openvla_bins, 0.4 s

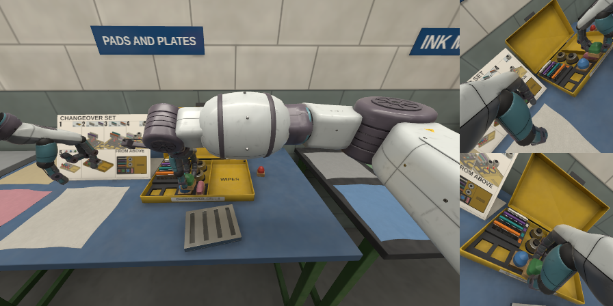R -150 88 543, 1 88 48, 7 -47 88, 34, tips 21 29 153, 30 84 154, 6 84 154. L -469 54 480, 0 87 49, -35 46 -82, 39, tips 21 -17 153, 21 -99 155, 8 -54 93. Base. Camera 1303, 0 -88 -48

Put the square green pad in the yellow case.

79 119 147 128 117 122 41 127 127 128 128 128 128 128 128 128 128 128 128 128 128 128 85 128 128 128 128 128 128 128 128 128 128 128 128
